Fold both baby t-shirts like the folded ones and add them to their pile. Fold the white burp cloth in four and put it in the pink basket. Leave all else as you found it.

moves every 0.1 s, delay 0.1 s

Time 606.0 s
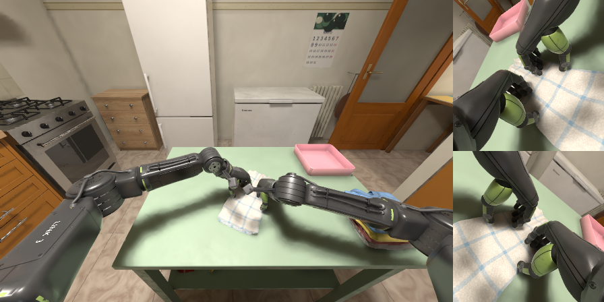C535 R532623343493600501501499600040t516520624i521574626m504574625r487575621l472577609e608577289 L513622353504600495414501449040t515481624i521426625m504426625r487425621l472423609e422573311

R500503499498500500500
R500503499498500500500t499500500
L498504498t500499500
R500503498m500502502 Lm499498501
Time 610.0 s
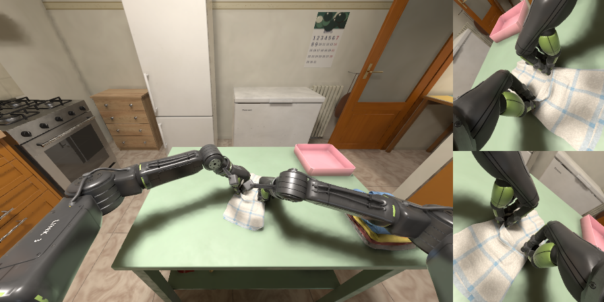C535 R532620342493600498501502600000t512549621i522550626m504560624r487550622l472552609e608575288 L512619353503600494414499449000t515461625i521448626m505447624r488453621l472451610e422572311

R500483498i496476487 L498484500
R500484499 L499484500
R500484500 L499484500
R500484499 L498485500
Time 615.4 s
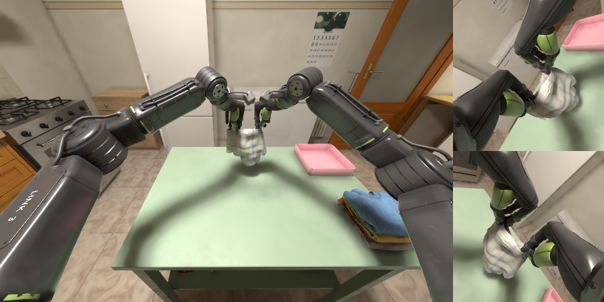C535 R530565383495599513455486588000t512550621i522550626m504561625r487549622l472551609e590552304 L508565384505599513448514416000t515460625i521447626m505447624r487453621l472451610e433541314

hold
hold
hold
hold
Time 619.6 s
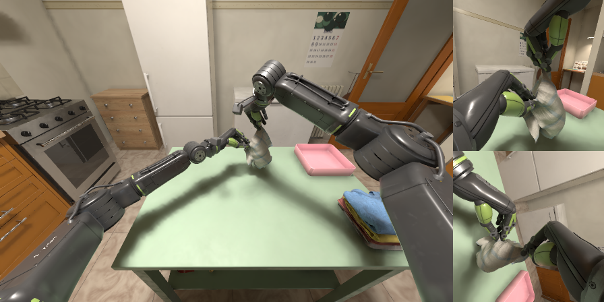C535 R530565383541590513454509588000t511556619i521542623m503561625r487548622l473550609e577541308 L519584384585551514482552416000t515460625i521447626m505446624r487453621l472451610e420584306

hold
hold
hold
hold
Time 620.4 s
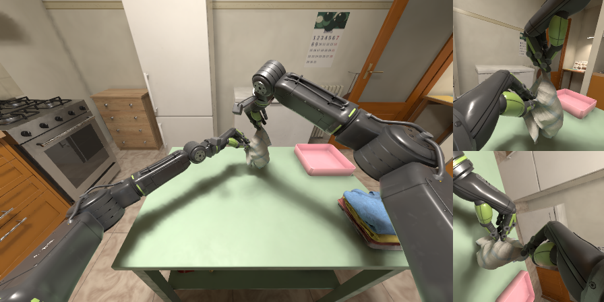C535 R530565383541590513454509588000t511556619i521542623m503561625r487548622l473550609e577541308 L520584384585551514482552416000t515460625i521447626m505446624r487453621l472451610e420584306

hold
hold
hold
hold
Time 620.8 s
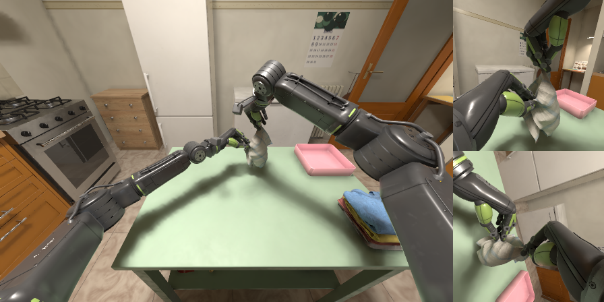C535 R530565383541590513454509588000t511556619i521542623m503561625r487548622l473550609e577541308 L520584384585551514482552416000t515460625i521447626m505446624r487453621l472451610e420584306

hold
hold
hold
hold
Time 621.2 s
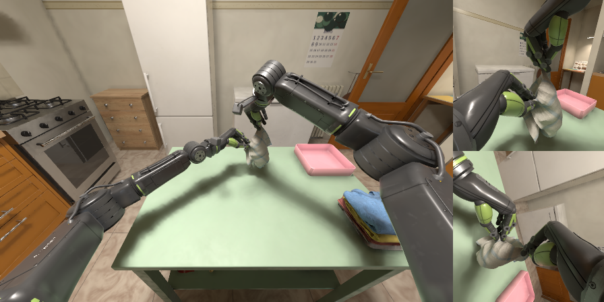C535 R530565383541590513454509588000t511556619i521542623m503561625r487548622l473550609e577541308 L520584384585551514482552416000t515460625i521447626m505446624r487453621l472451610e420584306

hold
hold
hold
hold
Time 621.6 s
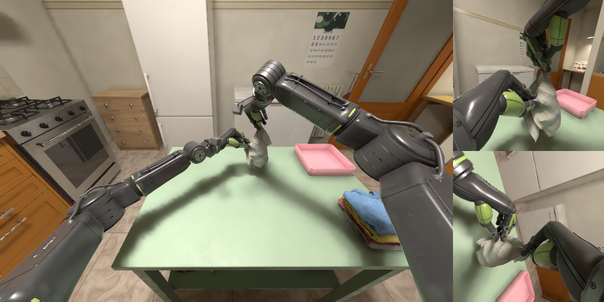C535 R530565383541590513454509588000t511556619i521542623m503561625r487548622l473550609e577541308 L520584384585551514482552416000t515460625i521447626m505446624r487453621l472451610e420584306

hold
Lt505463480i497523489m500506497r500497501l499497500
Lt502488494i499502498m499492501r499488502l497486502
Lt500519500i500478500m499480501r499470502l498471502
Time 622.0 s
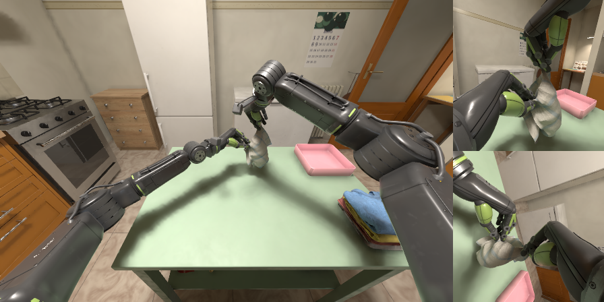C535 R530565383541590513454509588000t511556619i521542623m503561625r487548622l473550609e577541308 L520584384585551514482552416000t515460625i522447626m505446624r487452622l472450610e420584306

Lt500532500i499471499m500476501r498463500l501468500
Lt500537500i499474499m500481500r501475498l503477498
Lt500520500i500484499m500486500
Lt500506499i500494499r502498499l501495498
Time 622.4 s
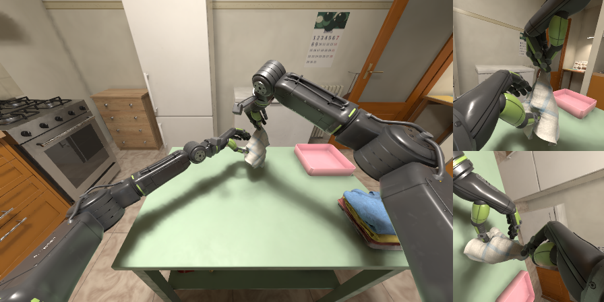C535 R530565383541590513454509588000t511556619i521542623m503561625r487548622l473550609e577541308 L520584384585551514482552416054t515489625i521419626m504421625r487416622l472416610e420584306

Lt500499500m500496500
Lr500499500
hold
hold
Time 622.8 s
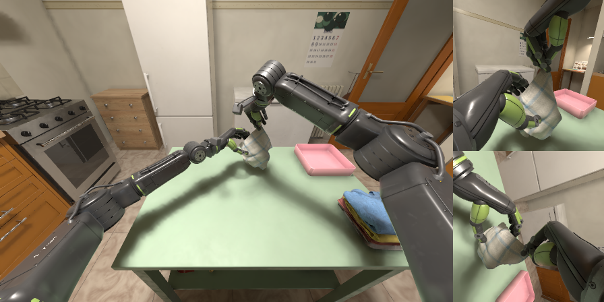C535 R530565383541590513454509588000t511556619i521542623m503561625r487548622l473550609e577541308 L520584384585551514482552416060t515491624i521416625m504416625r488415622l472413609e420584306

hold
hold
hold
L498497498
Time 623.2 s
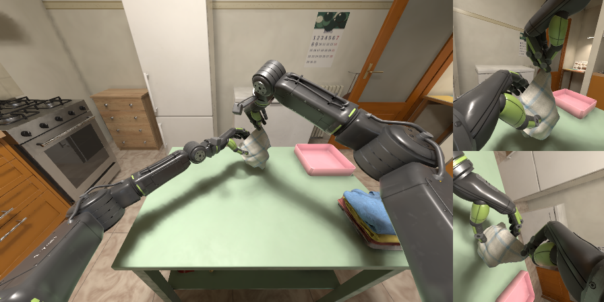C535 R530565383541590513454509588000t511556619i521542623m503561625r487548622l473550609e577541308 L520584384585551514482552416060t515491624i521416625m504416625r488415622l472413609e420584306

L494494498
L487490496e488492499
L481489494
L478492491
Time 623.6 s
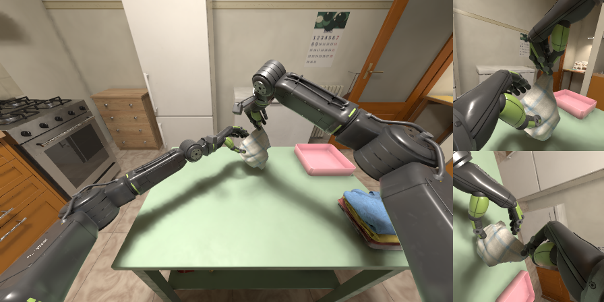C536 R530565383541590513454509588000t511556619i521542623m503561625r487548622l473550609e577541308 L516581383585551514482552416060t515491624i521416625m504416625r488415622l472413609e417582306

L478496486
L481499481
L484501477
L488502475
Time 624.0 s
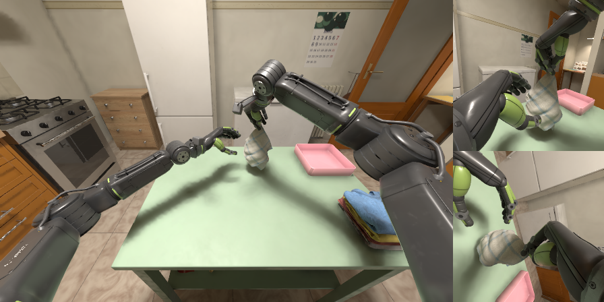C535 R530565383541590513454509588000t511556619i521542623m503561625r487548622l473550609e577541308 L507580377585551514482552416060t515491624i521416625m504416625r488415622l472413609e408582301

L490503474
L493504473
L495505473
L496504476
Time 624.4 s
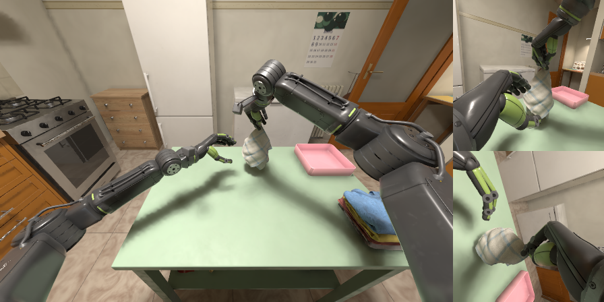C535 R530565384541590513454509588000t511556619i521542623m503561625r487548622l473550609e577541308 L502582366585551514482552416060t515491624i521416625m504416625r488415622l472413609e401587294

L497503481
L499502488
L501501494
hold
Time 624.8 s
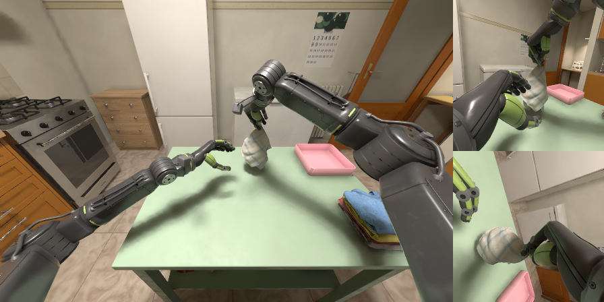C535 R530565384541590513454509588000t511556619i521542623m503561625r487548622l473550609e577541308 L501584360585551514482552416060t515491624i521416625m504416625r488415622l472413609e398592289

hold
hold
hold
hold
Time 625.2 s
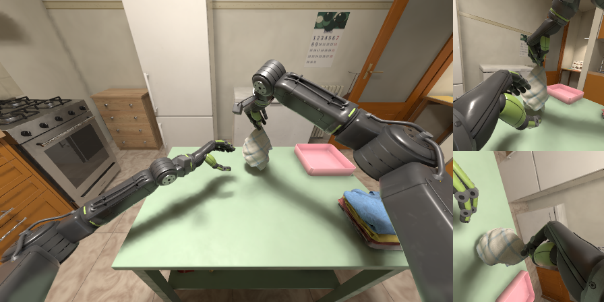C535 R530565384541590513454509588000t511556619i521542623m503561625r487548622l473550609e577541308 L501584360585551514482552416060t515491624i521416625m504416625r488415622l472413609e398592289

L501499499
hold
hold
hold
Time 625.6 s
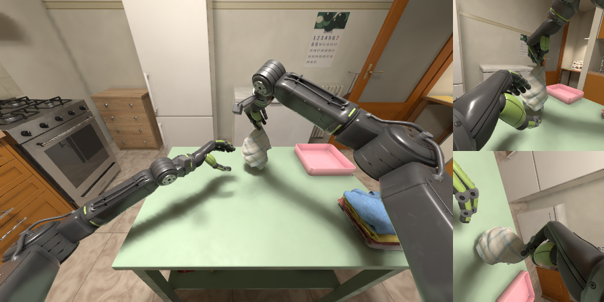C535 R530565384541590513454509588000t511556619i521542623m503561625r487548622l473550609e577541308 L501584360585551514482552416060t515491624i521416625m504416625r488415622l472413609e398592289

L501499499
hold
hold
hold
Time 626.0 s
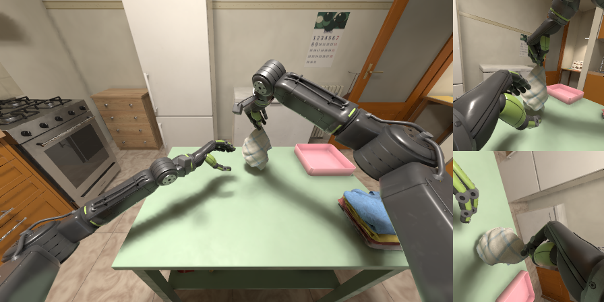C535 R530565384541590513454509588000t511556619i521542623m503561625r487548622l473550609e577541308 L502584360585551514482552416060t515491624i521416625m504416625r488415622l472413609e398592289

hold
hold
hold
hold
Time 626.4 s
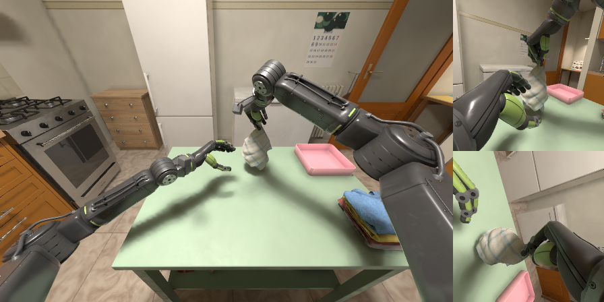C535 R530565384541590513454509588000t511556619i521542623m503561625r487548622l473550609e577541308 L502584360585551514482552416060t515491624i521416625m504416625r488415622l472413609e398592289

hold
hold
hold
hold
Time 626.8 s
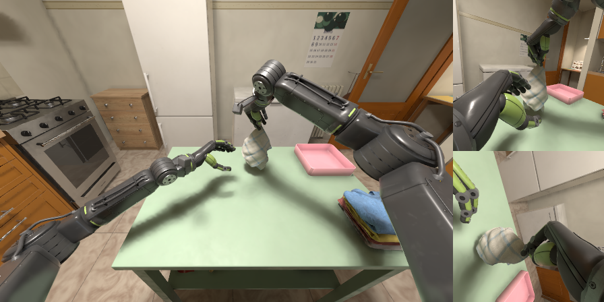C535 R530565384541590513454509588000t511556619i521542623m503561625r487548622l473550609e577541308 L502584360585551514482552416060t515491624i521416625m504416625r488415622l472413609e398592289

hold
R500498499500501501500 L499499497501500502500t500496500i500503500m500501499r500505500l501505500
R500498499501503502500 L499499494502500504500t501482498i500509500m500505499
R500498499502505504500 L498498491503501507500t500493500i500504501m500502500
R501498499502506505500 L498498488504501509500t501479496i500512499m500507499
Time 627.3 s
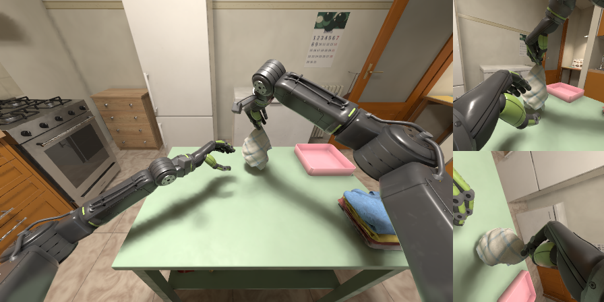C535 R530565384540591513456507590000t511556619i521542623m503561625r487548622l473550609e577541308 L501584358583554514480552417047t516481624i521421625m504418625r488419622l473418609e397592289

R500497499502507505500 L498498488505501510500t499506501i500499500m500502501
R499497498502508505500 L499498488505501510500
R499498498502507505500 L498498488505501510500m500499501
R499498499502507505500 L498498488504501510500
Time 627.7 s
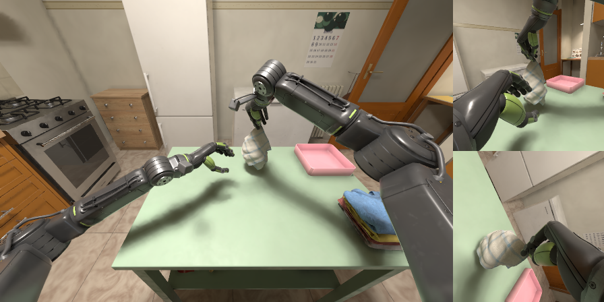C535 R529564384534593511466501594000t511556619i521542623m503562625r487548622l473550609e577542308 L500584354574565517471554421046t515482624i521422625m504421626r488420622l473418609e395589289

R499498499502507505500 L499498488504501511500t500502500
R498498498502507505500 L500498489505501511500
R499498498503507505500 L500499489505501510500
R499497498503507505500 L500498489504501510500
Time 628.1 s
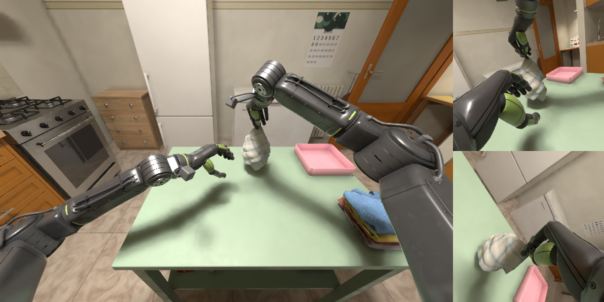C535 R528564383528595511476496597000t511556619i521542623m503562625r487548622l473550609e578542308 L499584350564574521461554426049t515485624i521421625m504421626r488420622l473418609e393585289

R498497498502507505500e499497500 L501498489504501510500
R497497498502507505500 L501498490505501510500
R497497498502507505500 L501499490505501510500
R498498498502507505500 L501499490504501510500
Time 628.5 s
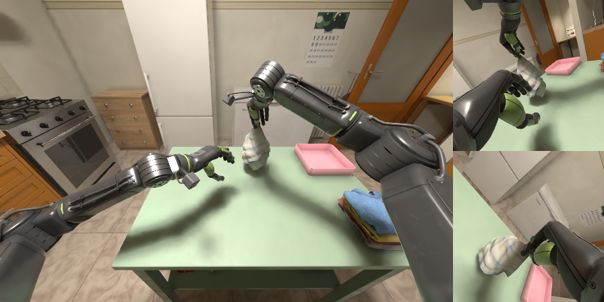C535 R527564383523597512487491599000t511556619i521542623m503562625r487548622l473550609e578542308 L498584346552581526453553430049t515485624i521421625m504421626r488420622l473418609e393582291

R498498499502507505500 L501499490504501510500e501488506
R498498499502507506500 L502498491505501511500
R497498498503508506500 L502498492505501511500
R498498498503508505500 L502499491504501510500
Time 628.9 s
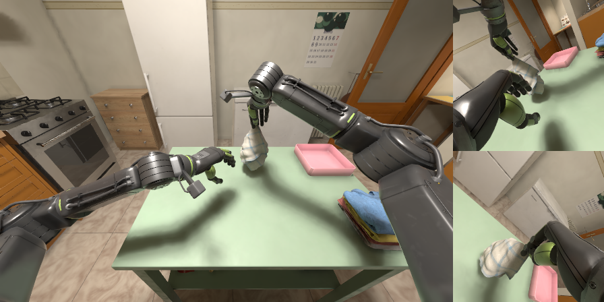C535 R526563383516598512498488599000t511556619i521542623m503561625r487548622l473550609e578543308 L498584342540587531444549434049t515485624i521421625m504421626r488420622l473418609e394578294

R497497498502507505500 L502499491504501510500
R497497498502507505500 L502499492504501510500
R497498498502508504500 L502498492505501510500
R496498498501508503500 L503498493505501510500
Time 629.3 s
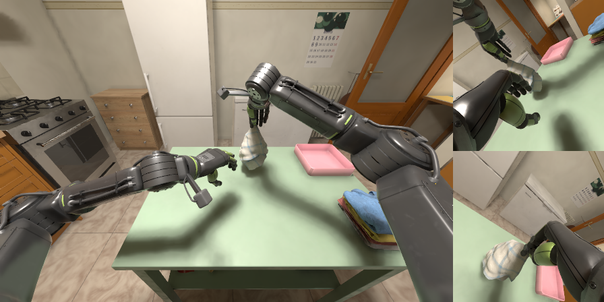C535 R524563383510598514510484598000t511556619i521542623m503561625r487548622l473550609e577543309 L498584339527589536436544437049t515485624i521421625m504421626r488420622l473418609e397575297

R495498498501509503500 L503499493504501511500
R496497498501509502500 L503499493504501510500
R495497498501509502500 L504499492505501510500
R495497498501509503500 L504499493505501510500
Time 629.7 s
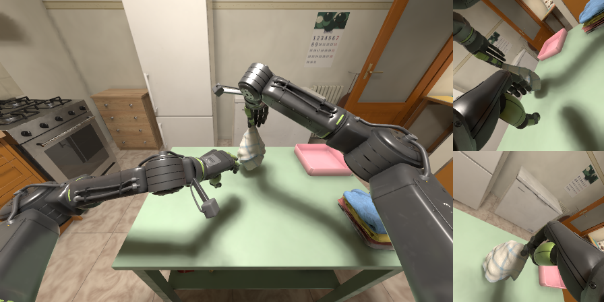C535 R522562382509599514524484596000t511556619i521542623m503561625r487548622l473550609e573543310 L499584337514590541429538441049t515485624i521421625m504421626r488420622l473418609e401571301

R495498498502509503500 L504499493504501510500
R494498498502508503500 L504499493504501510500
R494498497501508502500 L505499494505501511500
R494498498501509503500 L505499494505500511500
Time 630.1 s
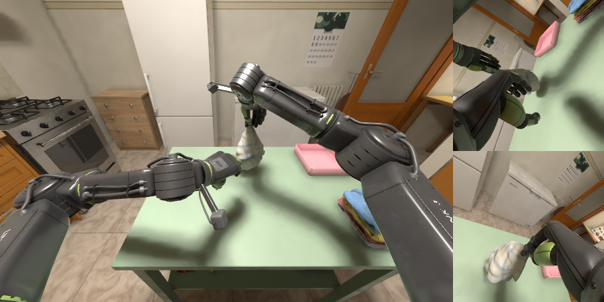C535 R519562382506599516537483591000t511556619i521542623m503561625r487548622l473550609e569543310 L500584335501588547423531444049t515485624i521421625m504421626r488420622l473418609e406568305

R493498498501509503500 L505499494504500510500
R493498497501509503500 L506500494504501510500
R493497497501509502500 L506500494504501510500
R493497498501509502500 L506499494505501510500
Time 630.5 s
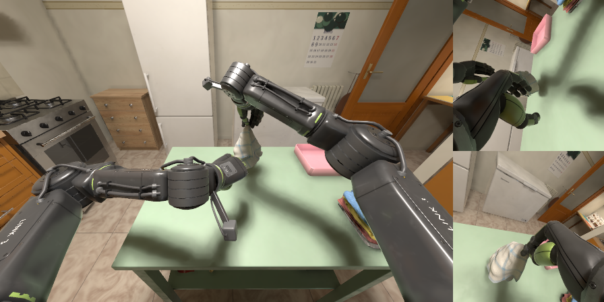C535 R516561381504599516549484585000t511556619i521542623m503561625r487548622l473550609e564542311 L502585333488584553418522447049t515485624i521421625m504421626r488420622l473418609e413564309

R492498498501509503500e486494500 L506499495505501510500
R492498497501508503500e487496500 L507499495505501510500
R492498497502509503500e486497500 L507500495504501510500
R492498497502509503500e486499500 L507500495504501510500
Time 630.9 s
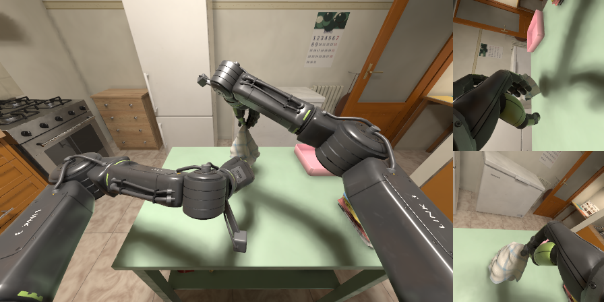C535 R513561381503598517561484578000t511556619i521542623m503561625r487548622l473550609e558540311 L504584331477577559415513449049t515485624i521421625m504421626r488420622l473418609e421560312

R492497498501509503500 L507500496504501510500
R492498498501508503500 L507500496505501510500
R493498498501507502500 L506500497504501508500
R495498498501505501500 L504499497503500506500
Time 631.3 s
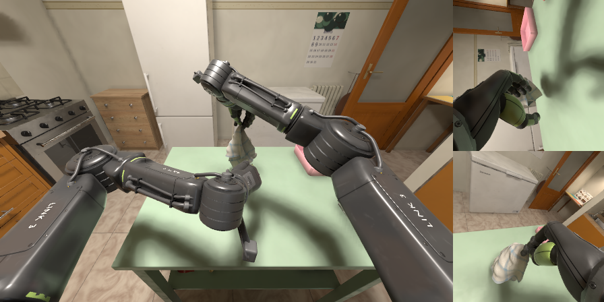C535 R509561380501598519571486569000t511556619i521542623m503561625r487548622l473550609e552540311 L506585330467569564413503451049t515485624i521421625m504421626r488420622l473418609e430556314

L502499498
R500499498500501500500 L501499499500500501500
hold
L500499499
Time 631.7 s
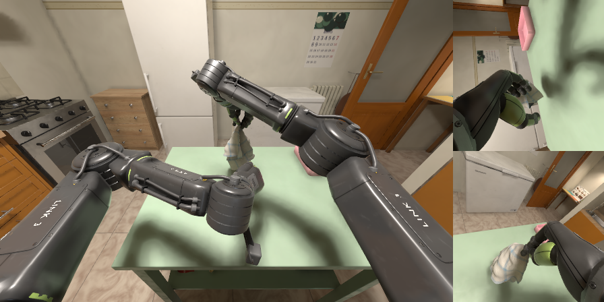C535 R508560380501598519573486567000t511556619i521542623m503561625r487548622l473550609e549539311 L507584330464567565413501451049t515485624i521421625m504421626r488420622l473418609e433555315

R500499499
hold
hold
hold
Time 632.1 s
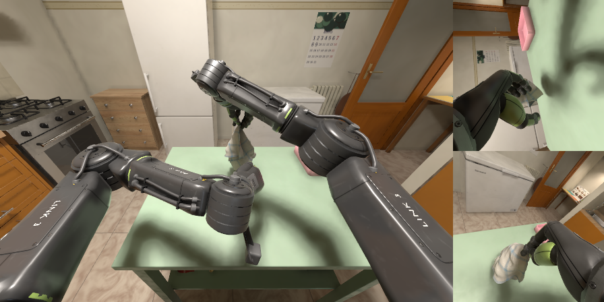C535 R508560380501598519573486567000t511556619i521542623m503561625r487548622l473550609e549539311 L507584330464567565413501451049t515485624i521421625m504421626r488420622l473418609e433555315

hold
hold
hold
hold
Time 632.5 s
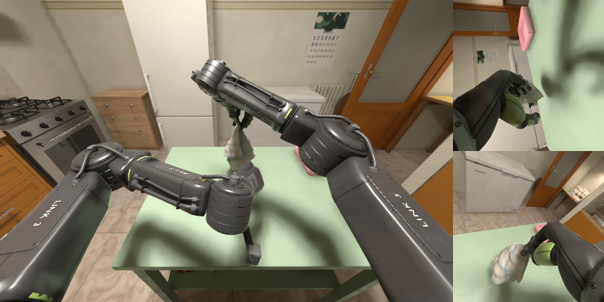C535 R508560380501598519573486567000t511556619i521542623m503561625r487548622l473550609e549539311 L507584330464567565413501451049t515485624i521421625m504421626r488420622l473418609e433555315

hold
hold
hold
hold
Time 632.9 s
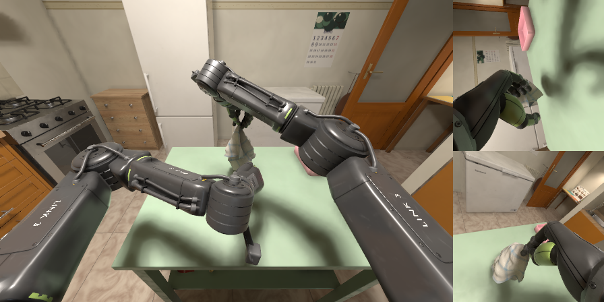C535 R508560380501598519573486567000t511556619i521542623m503561625r487548622l473550609e549539311 L507584330464567565413501451049t515485624i521421625m504421626r488420622l473418609e433555315

hold
hold
hold
hold
hold
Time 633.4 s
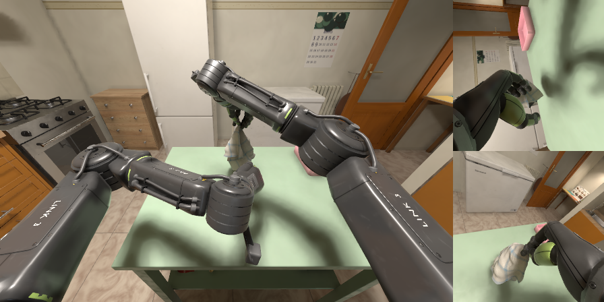C535 R508560380501598519573486567000t511556619i521542623m503561625r487548622l473550609e549539311 L507584330464567565413501451049t515485624i521421625m504421626r488420622l473418609e433555315

hold
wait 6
L502498504t500496500i500501500m500501500r500503500l500503500e498497500
L504498511501501501500t501486498i500507499m500504499e496495500
L505497519501502501500t501494499i500503500m500502499r500503500
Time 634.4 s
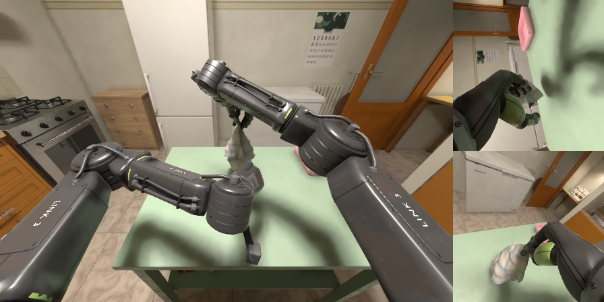C535 R508560380501598519573486567000t511556619i521542623m503561625r487548622l473550609e549539311 L507584331464567565413501451049t515485624i521421625m504421626r488420622l473419609e433554315

L507495523501502500500t501485497i500509499m500506499
L508494526501502500500t499506501i500498501m500500501
L508495526501503501500
L508495526501503501500
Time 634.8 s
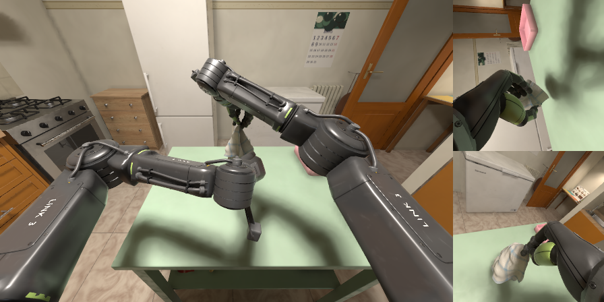C535 R508560380501598519573486567000t511556619i521542623m503561625r487548622l473550609e549539311 L510583340465566567411500454030t516473623i521428625m504426625r488423622l473421609e432553315

L508495525501503500500m500499500
L508495525501503500500
L508496524501502500500
L506496520501502500500
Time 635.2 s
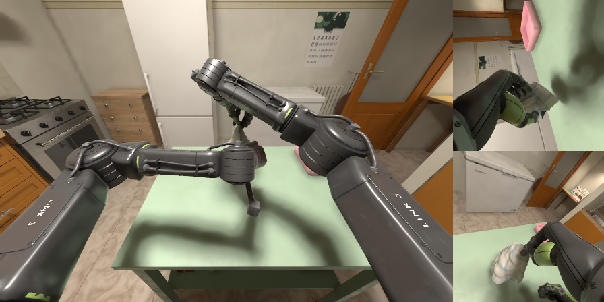C535 R508560380501598519573486567000t511556619i521542623m503561625r487548622l473550609e549539311 L513581352467565569410500457043t514482624i521424626m504424626r488423622l473421609e432553315

L504497514
L502498507
Le500497500
hold
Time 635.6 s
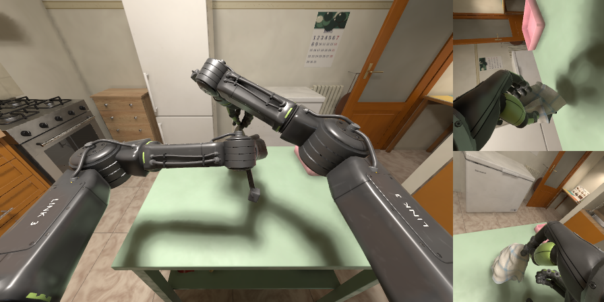C535 R508560380501598519573486567000t511556619i521542623m503561625r487548622l473550609e549539311 L515580359469565570409500459043t514482624i521424626m504424626r488423622l473421609e433553315

hold
hold
hold
L498499499500503500500
